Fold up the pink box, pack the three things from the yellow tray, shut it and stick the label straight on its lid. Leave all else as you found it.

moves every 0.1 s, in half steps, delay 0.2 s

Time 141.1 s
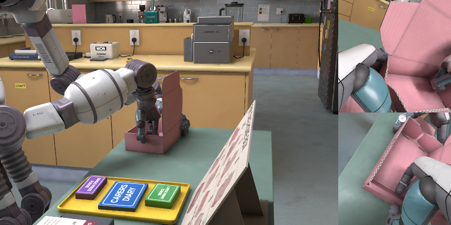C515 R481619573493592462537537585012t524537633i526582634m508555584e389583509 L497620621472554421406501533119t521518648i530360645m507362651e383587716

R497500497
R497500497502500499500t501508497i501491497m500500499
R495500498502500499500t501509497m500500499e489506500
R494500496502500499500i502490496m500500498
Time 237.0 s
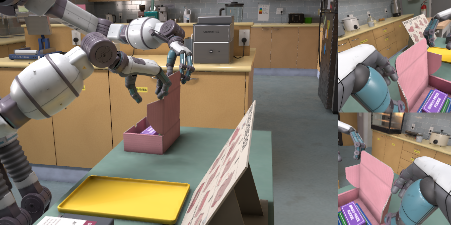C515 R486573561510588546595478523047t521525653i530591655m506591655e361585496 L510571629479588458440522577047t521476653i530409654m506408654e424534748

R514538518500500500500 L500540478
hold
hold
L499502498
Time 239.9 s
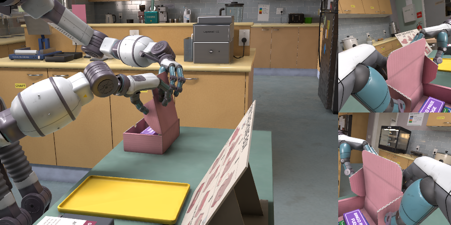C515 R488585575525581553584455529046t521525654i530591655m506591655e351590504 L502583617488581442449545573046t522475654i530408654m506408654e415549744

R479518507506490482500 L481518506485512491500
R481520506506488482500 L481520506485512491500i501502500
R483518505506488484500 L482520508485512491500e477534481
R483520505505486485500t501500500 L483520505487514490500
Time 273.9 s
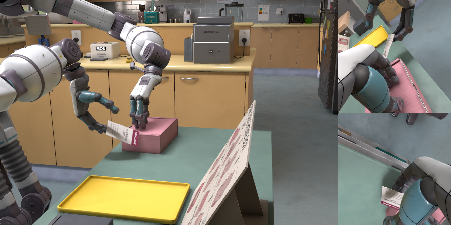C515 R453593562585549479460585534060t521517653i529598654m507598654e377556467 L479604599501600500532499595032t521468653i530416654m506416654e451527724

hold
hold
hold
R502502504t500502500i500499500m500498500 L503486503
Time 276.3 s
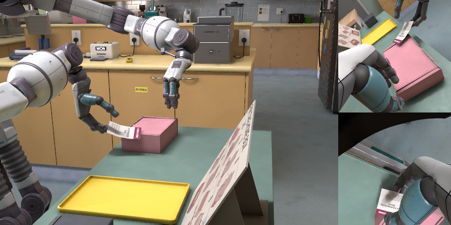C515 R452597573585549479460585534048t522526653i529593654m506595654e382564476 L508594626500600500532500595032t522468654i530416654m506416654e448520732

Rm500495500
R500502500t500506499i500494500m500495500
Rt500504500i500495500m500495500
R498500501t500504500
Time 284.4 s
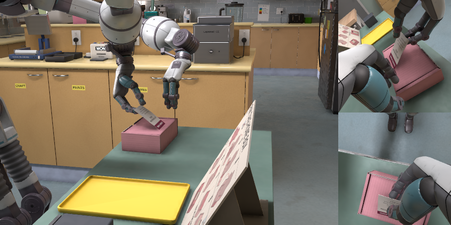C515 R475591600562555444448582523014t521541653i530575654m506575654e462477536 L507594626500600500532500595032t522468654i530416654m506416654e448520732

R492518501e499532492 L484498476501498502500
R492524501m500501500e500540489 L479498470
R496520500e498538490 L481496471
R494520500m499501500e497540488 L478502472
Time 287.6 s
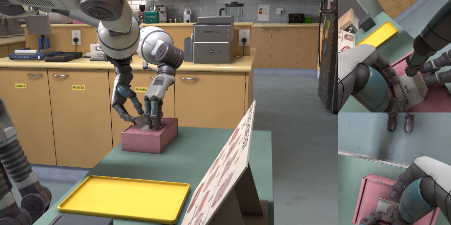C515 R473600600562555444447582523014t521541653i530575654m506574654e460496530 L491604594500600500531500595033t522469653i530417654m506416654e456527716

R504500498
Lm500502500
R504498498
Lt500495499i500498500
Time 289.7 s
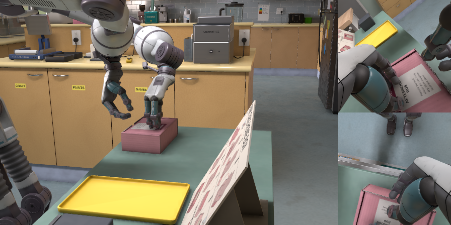C515 R463597603562555444448582523015t521541653i530575654m506575654e460496532 L491604594501600501531499595030t522468653i530419654m506418654e456527716

R459478402506484498500t500491500i500509500m500509500e460484384 L472484505t500501500m500499500
R468482403507480497500t500489500i500511500m500511500e455466387 L463492511
R479492439504486498500t500488500i500511500m500511500 L476500510
Rt500488500i500511500m500511500
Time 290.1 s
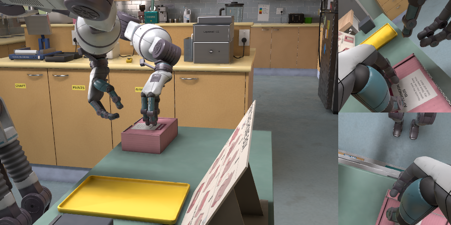C515 R454591584567556452447582521028t521534653i530582654m506582654e454495512 L487600595501600500531500595031t522467653i530416654m506416654e455526719

R503502501t500489500i500511500m500511500
Rm500507500
hold
hold
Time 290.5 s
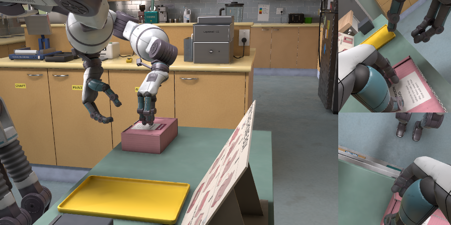C515 R453590579570556456446582520052t521522653i530594654m506594654e450492502 L485601596500600500531500595032t522468653i530416654m506416654e454526721

R490498480502494499500 L489500500
R485496459506488498500 L484502502
R481494428508482499500 L486508504
R476492406510476498500 L494512500
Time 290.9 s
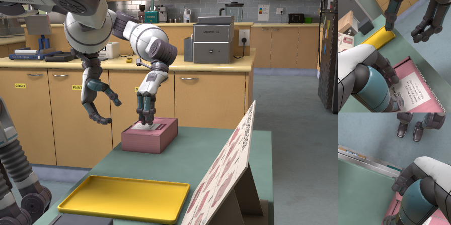C515 R452590578570556456446582519060t521518653i530598654m506598654e449491501 L485601596500600500531500595032t522468653i530416654m506416654e454526721

R475488398511474495500 L497516499
R475488404509476496500e390460377 L499516498
R483492440506484498500 L500516500
L501514502
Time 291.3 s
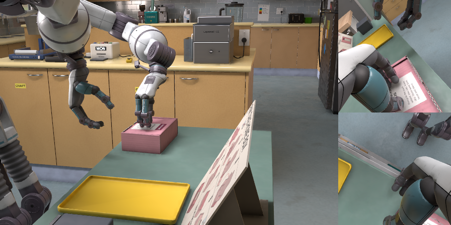C515 R447588558578557475445582516060t521518653i530598654m506598654e433485476 L483603596500600500531500595032t522468653i530416654m506416654e453527721

L501514502
L502512504
L501500502
L498488501
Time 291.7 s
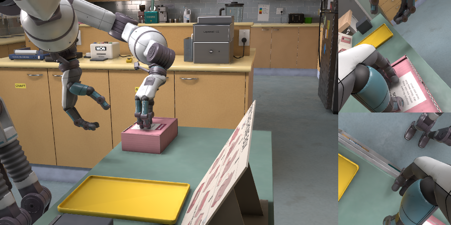C515 R446587553580557480445582514060t521518653i530598654m506598654e422481466 L483604596501600500531500595032t522468653i530416654m506416654e453528721

L486480504t500502501
L476480510t500501500
R498500501 L467490514
L464500513e489492520
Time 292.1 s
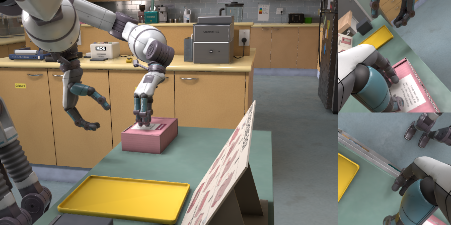C515 R446587553580557480445582515060t521518653i530598654m506598654e423482466 L481601597500600500531500595033t521469653i530416654m506416654e452527722

L474508506
L493514503
L498518501
L500518500
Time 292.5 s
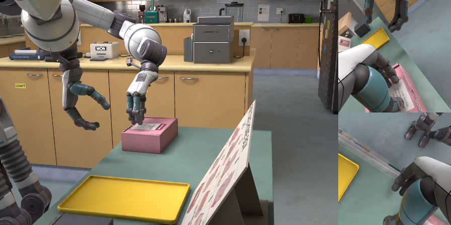C515 R446587553580557479445582514060t521518653i530598654m506598654e423481466 L476601599501600500531500595033t522469653i530416654m506416654e450525726

L500516500
L500516500
L500514500
hold
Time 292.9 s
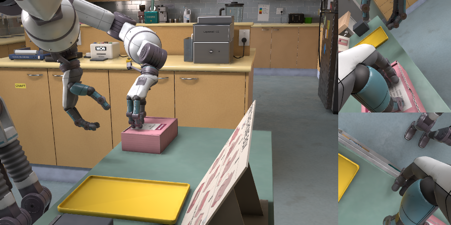C515 R446587553580557479445582514060t521518653i530598654m506598654e423481466 L476604599500600500531500595033t522469653i530416654m506416654e450527725

Lt500499501
Lm500499501
Li500500501
hold
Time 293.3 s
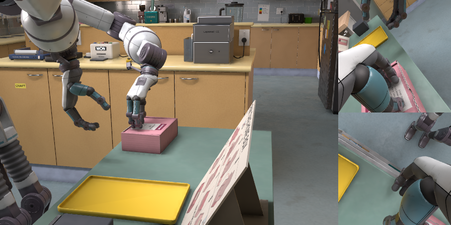C515 R446587553580557479445582514060t521518653i530598654m506598654e423482466 L476604599501600501531499595033t522469653i530416654m506416654e450527725

L500510504t499501500i500498500m500497501
L501482517t499505500i500494500m500493501
L502450536t499510500i500489500m500488501
L505434559t500512500i500489500m500488500
L502444582t501510500i500491500e466454564
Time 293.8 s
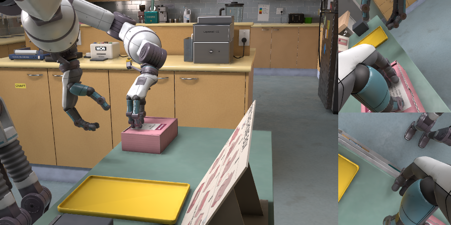C515 R446587553579557479445582515060t521518653i530598654m506598654e423482466 L475603600500600501531499595036t521469653i530414655m506413655e449527726

L500456593e460456569
L504458594e454460567
L504460592e450464562
L506456591e449460558
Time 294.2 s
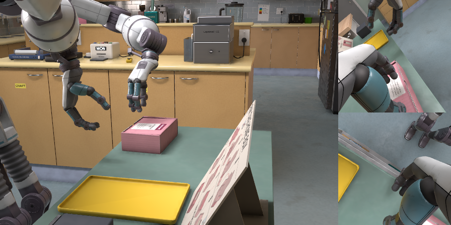C515 R446587553580557480445582514060t521518653i530598654m506598654e423482466 L476591616501600500531500595059t521481654i530402655m506402655e442517740

L504460594e447460555
L503462590
L502474558
L500492522
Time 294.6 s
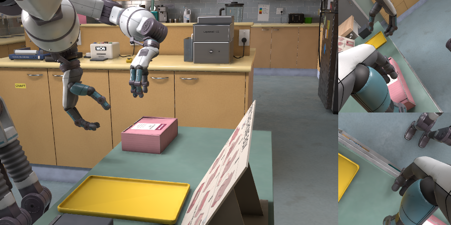C515 R446587553580557479445582515060t521518653i530598654m506598654e423481466 L477582636501600500531500595061t522482654i530402655m506402655e431509753

hold
hold
hold
hold
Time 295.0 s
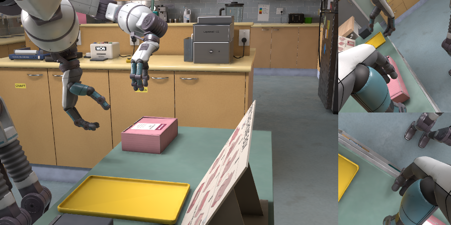C515 R446587553580557479445582514060t521518653i530598654m506598654e423481466 L477578644500600500531500595061t522482654i530402655m506402655e426506757

hold
hold
hold
hold
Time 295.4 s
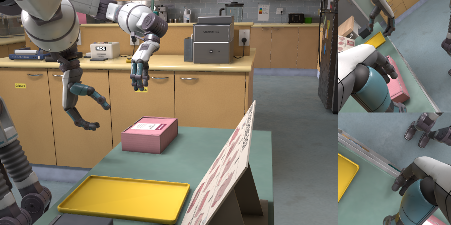C515 R446587553580557479445582514060t521518653i530598654m506598654e423481466 L477578643500600500531500595061t522482654i530402655m506402655e426506757

hold
hold
hold
hold
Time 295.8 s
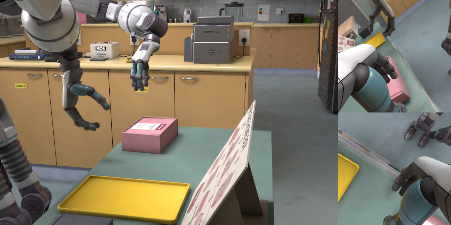C515 R446587553580557479445582514060t521518653i530598654m506598654e423481466 L477579643500600500531500595061t522482654i530402655m506402655e426506757

hold
hold
hold
hold
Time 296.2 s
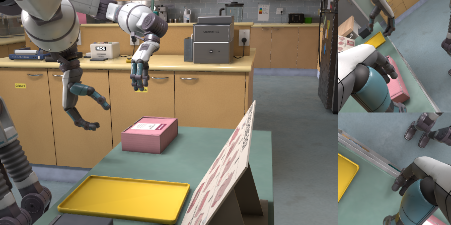C515 R446587553580557479445582514060t521518653i530598654m506598654e423481466 L477578643500600500531500595061t522482654i530402655m506402655e426506757

hold
hold
hold
hold
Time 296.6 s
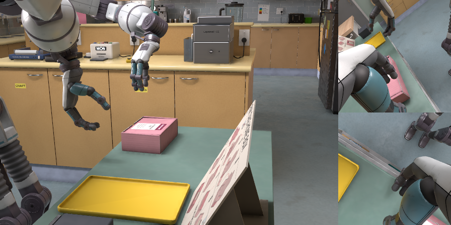C515 R446587553580557479445582514060t521518653i530598654m506598654e423481466 L477579643500600500531500595061t522482654i530402655m506402655e426506757

done
